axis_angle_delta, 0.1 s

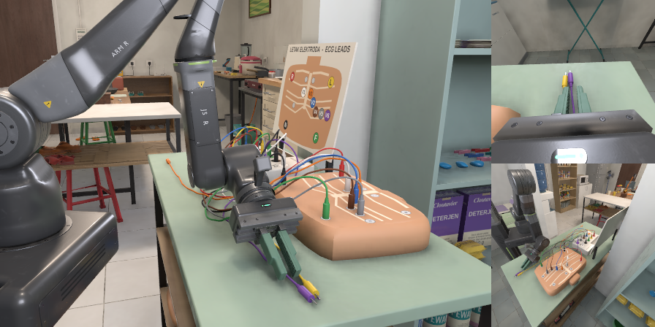R 18 -458 21, -77 -40 -50, -46 89 0, 13. Camera -551 -450 342, 96 9 -26, 10 -100 0

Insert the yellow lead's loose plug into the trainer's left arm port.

position: 0.0 0.0 -0.4; gripper: 0.0
